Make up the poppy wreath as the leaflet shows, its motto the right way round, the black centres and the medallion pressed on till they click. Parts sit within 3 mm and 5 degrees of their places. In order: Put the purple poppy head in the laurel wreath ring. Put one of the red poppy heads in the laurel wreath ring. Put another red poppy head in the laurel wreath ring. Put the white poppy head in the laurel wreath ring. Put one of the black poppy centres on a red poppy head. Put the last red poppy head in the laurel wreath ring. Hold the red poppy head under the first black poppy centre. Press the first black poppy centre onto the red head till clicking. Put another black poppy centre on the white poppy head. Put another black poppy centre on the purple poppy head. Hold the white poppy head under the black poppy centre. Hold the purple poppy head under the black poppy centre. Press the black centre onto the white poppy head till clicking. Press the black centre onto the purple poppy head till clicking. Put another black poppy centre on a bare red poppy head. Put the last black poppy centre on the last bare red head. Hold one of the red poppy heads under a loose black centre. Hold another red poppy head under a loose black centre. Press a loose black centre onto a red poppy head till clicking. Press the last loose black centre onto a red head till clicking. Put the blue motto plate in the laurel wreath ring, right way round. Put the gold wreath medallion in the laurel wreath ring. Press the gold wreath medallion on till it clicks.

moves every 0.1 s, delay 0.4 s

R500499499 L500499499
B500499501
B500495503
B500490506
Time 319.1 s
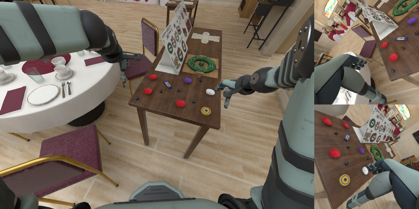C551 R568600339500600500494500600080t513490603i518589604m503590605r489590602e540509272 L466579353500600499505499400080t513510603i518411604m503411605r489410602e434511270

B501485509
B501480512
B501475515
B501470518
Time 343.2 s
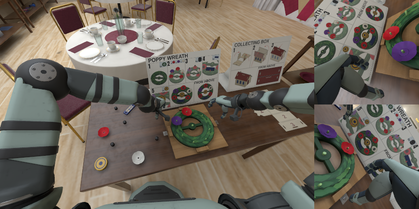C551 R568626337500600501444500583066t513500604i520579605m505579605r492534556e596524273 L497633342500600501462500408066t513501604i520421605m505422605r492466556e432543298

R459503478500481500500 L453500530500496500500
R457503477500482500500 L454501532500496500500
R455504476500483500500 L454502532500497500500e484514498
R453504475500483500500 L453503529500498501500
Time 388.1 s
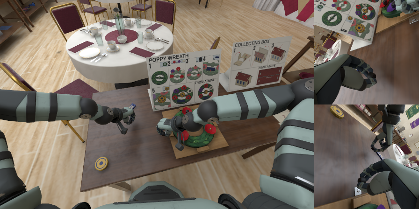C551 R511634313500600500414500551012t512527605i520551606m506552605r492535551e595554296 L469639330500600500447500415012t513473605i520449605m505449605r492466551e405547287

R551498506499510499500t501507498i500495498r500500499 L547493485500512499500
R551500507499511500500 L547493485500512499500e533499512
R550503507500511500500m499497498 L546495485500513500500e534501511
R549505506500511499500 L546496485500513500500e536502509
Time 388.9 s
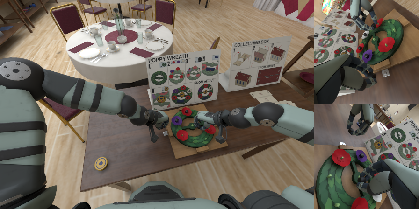C551 R554631321500600500435500576011t513527605i521551605m505551605r492535549e623565261 L510633319500600500420500440012t513473605i520449605m505449605r492465550e434542298

L519503492500505499500
R500499499500501499500 L510502495501503499500
L504501498
hold
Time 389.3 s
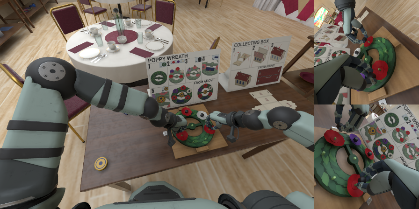C551 R564634323499600500441500581011t513527605i521551605m505551604r492535549e624571254 L527633314500600499411499454012t513473605i520449605m505449605r492465550e447544300

hold
hold
hold
hold
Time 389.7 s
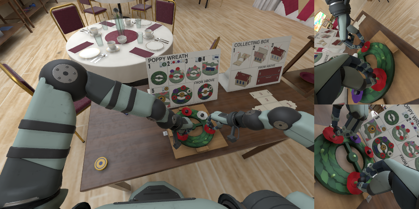C551 R564634323500600500442500581011t513527605i521551605m505551604r492535549e625571254 L530634313500600500410500456012t513473605i520449605m505449605r492465550e450544300

R498499499 L498499499
R497499499
L498499499
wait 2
R501503498 L500504499
R502506498t500508498m501498500 L500508499500501501500
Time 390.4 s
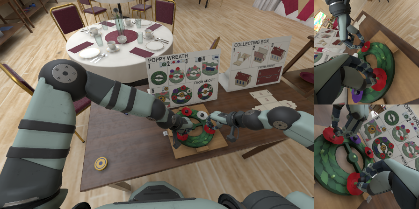C551 R564634323500600500442500581011t513527605i521551605m505551604r492535549e625570255 L530634313500600500410500456012t513473605i520449605m505449605r492465550e450544300

R501508498 L500509499
R499507499t500506498i499497499 L499508499500500500500t500495498i499502499m500502499
R499507499t501502500i500499500m499499500 L498507499t500498500i500501500m500501500
R499507499t501499500i500501500m499499499 L498507499t500501500i500499500m500499500
Rm499500499
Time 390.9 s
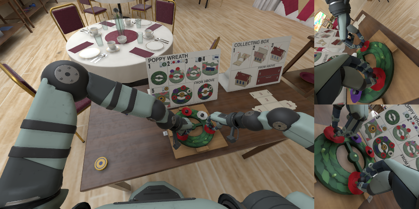C551 R564636322500600500442500581011t513527605i521551605m505552605r492535549e625571254 L530636313500600500410499457012t513473605i520449605m505449605r492465550e451546301

R500501499500499500500t500499500i500501500m500501499 L500501499t500501500i500499500m500499500
Rt500498500i500501500 Lt500502500i500498500m500499500
Rt500496500i500504500m500504500 Lt500504500i500496500m500497500
Rt500494500i500505500m500504500 Lt501507500i500493500m500494500r500500502
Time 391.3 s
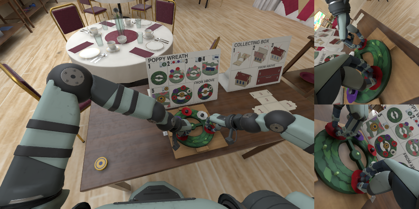C551 R564639322500600500442500581012t513527605i521552605m505552605r492535549e625571255 L530639313500600500410500456013t512474605i520448605m505448606r492465550e451548301

Rt500493500i500506500 Lt501508500i500493500m500493500r500501503
Rt500492500m500504500 Li500493500m500493500r500501504
Ri500505500m500504501 Lt500508500i500493500r500501503
R499500499t500493501i501504500 Li500494501r500500502
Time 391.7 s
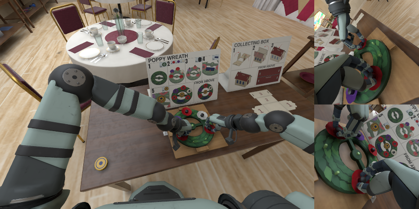C551 R564639322500600500441500581014t513526604i521553605m505554604r492535549e625571255 L530640314500600500410500456015t512474604i520447605m505447605r492465550e451548302

R499496499t499493501m499503501 L499497499
R499492499t499499501i500499501m500501502r500499507 L499493499t500501501i500499501m500500501r500500501
R498490500t499503501m501497501 L500491499t500497501i500503501m500504501
R497489501i499496500 L501490499
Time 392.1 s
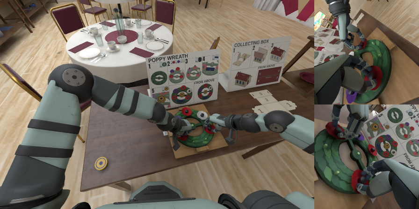C551 R565639323500600500441500581020t514523603i520557605m505556604r492535549e625571255 L530639314500600500410500456022t513477604i520443604m505443604r492466554e451548302

R497493500t500506500i499495500m501495500 L500493499t500495500i500505500m500505500
Rt500506500i499495500m500494500 Lt500495500i500506500m500506500
Rt500506500i500495500 L499499499500499500500i500506500m500506500
Rt500505500i500495500m500494500 L499500499t500496500i500506500m500506500
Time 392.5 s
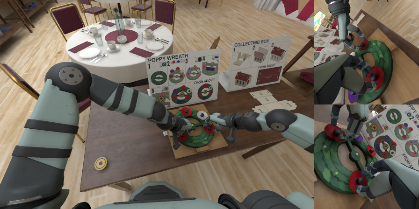C551 R564636323500600500441500581022t513521605i521557605m505556606r492534554e625570255 L530637313500600500410500456024t513479604i520442606m505443606r492466555e451546300

R499501499t500505500i500495500m500494500 L499502499t500496500i500506500m500506500
R499504499t500506500i500495500m500494500 L499505499t500496500i500506500m500506500
R499508499t500505500i500494500m500494500 L499508499t500496500i500506500m500506500
R500511499t500506500i500494500m500499500 L499511499t500495500i500506499m500501499
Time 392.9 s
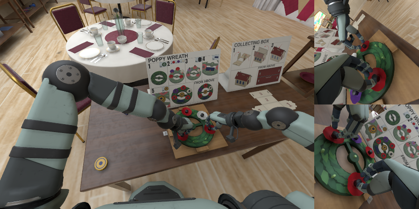C551 R564635323500600500441500581010t513528605i520551605m505550606r492534556e625570255 L530636313500600500410500456012t513474604i520448606m505449606r492466555e451545300

R501512498t500505498i500499499m500499499 L498512498t500495500
R501511498499500500500t501509496i499498498m499497498r500500498 Lt500497499m500502499
R501502498t501509496 L498501498t501493497i499503499m500505499r500500499
R501492498r500500497 L498491498t501492497r500500497
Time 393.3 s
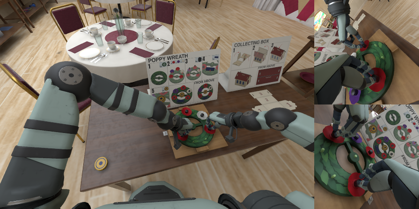C551 R563636324500600501441499581001t513531606i520545606m506544606r492534556e625570256 L531637314501600500411501455003t513471605i520455606m505455606r492466555e452547301

R500490499 L499490498
Rr500500498 Lm500503499
Rr500500498 Lr500500498
Rr500500498 Lr500500498
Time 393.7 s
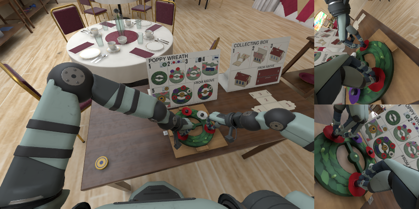C551 R564636323500600500441500581000t513535604i519543604m505544605r492534554e625570255 L530637314500600500410500456000t513467604i520459605m505455605r492466555e452545301

Rr500500498 Li499503499m500502499r500500498
Rr500500498 Lr500500498
Rr500501498 L500500500r500499498
R499500499t500501500i500501500m500499500 Lt500499500i500502500m500501500
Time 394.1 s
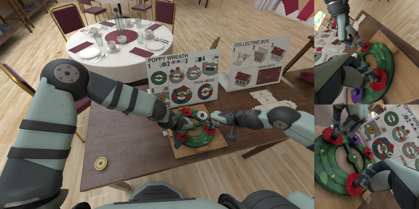C551 R564634323500600500441500581000t513536603i520544604m505543605r492534551e625570255 L530634313500600500410500456000t513465603i519458605m505458604r492466552e451544300

Ri500501500r500501500 Lr500499500
Ri500500501r500500501
Ri500499500r500500502 Lt500497499r500500501
hold
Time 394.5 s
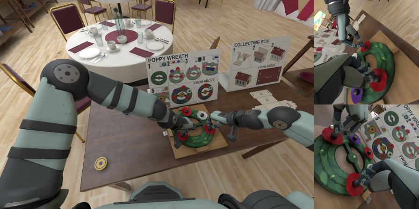C551 R564634323500600500441500581000t513536603i520544604m505543605r492535549e625570255 L530635314500600500410500456000t513466604i519458605m505458604r492466549e451544300

R499496499500501500500t500499500i500502500m501502500 L497497500t500499500i500499500m500499500r500500501e496502501
R499491500500503500500t500489501i501512501m501512501r500499502 L492493502t500510501i501489502m500487502r500501503
R497485502500506500500t500477501i501522501m501519501r500499504 L484488504501500499500t500522501i501478502m501478501r500501504
R494479505500508500500t500474500i500523500m500521500r500499504 L474485508501499499500t500525500i502473500m500478500r500501505
R493481506500508500500t500481500m500518500r500500503 L465484511500499500500i500480499m500481499
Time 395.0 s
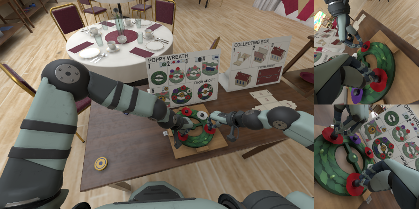C551 R564634323500600500441500581000t513536604i520545605m505543605r492535550e625570255 L530635314500600500410500456000t513466604i520459605m505458605r492465550e450544300

R494490506500506500500 L459486513500499500500i499489498
R496496504m500506500 L456488515500499500500t500503500
L455491515500499500500e459499490
L459495513500499501500e464503491
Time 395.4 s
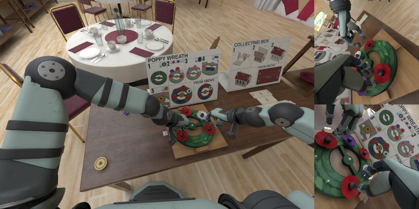C551 R562627325500600500449500586037t513515605i520566606m506562606r492534554e623566258 L522630316500600500411501455036t512486605i521437607m506438606r492466555e440540298

L465500512e472504492
L475503509500499500500
L485504505
L492503501
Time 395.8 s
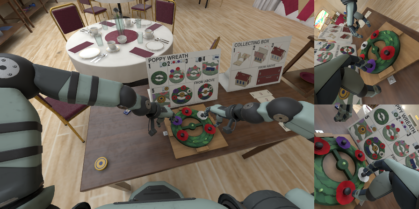C551 R562626326499600500452500588049t513508605i520570605m506570606r492534555e623565259 L504625323500600500411501453050t512492605i520430605m506429605r492466556e423539293

hold
hold
hold
hold
